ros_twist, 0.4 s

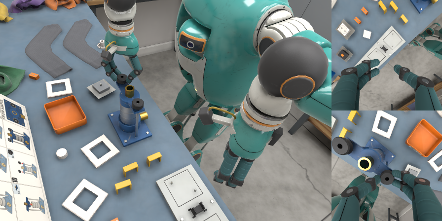R 388 47 174, 0 0 -100, 69 -73 0, 22, tips 0 -21 145, 12 19 146, -12 18 146. L 314 425 242, 0 0 -100, -72 -70 1, 30, tips 0 24 145, 12 -24 147, -12 -24 147. Base. Camera 560 542 629, -38 -55 -75, -88 45 12

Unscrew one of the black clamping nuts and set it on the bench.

right_twist: {linear: {x: 0.001, y: -0.002, z: 0.000}, angular: {x: 0.00, y: 0.02, z: 2.10}}
right_gripper: {position: 0.007}
right_thumb: {thumb_x: 0.000, thumb_y: 0.005, thumb_z: -0.002}
right_index: {index_x: 0.000, index_y: -0.003, index_z: -0.003}
right_middle: {middle_x: 0.000, middle_y: -0.003, middle_z: -0.003}
left_twist: {linear: {x: 0.000, y: 0.000, z: 0.000}, angular: {x: 0.00, y: 0.00, z: 0.00}}
left_gripper: {position: 0.031}
left_thumb: {thumb_x: 0.000, thumb_y: 0.000, thumb_z: 0.000}
left_index: {index_x: 0.000, index_y: 0.000, index_z: 0.000}
left_middle: {middle_x: 0.000, middle_y: 0.000, middle_z: 0.000}
cmd_vel: {linear: {x: 0.000, y: 0.000}, angular: {z: 0.000}}
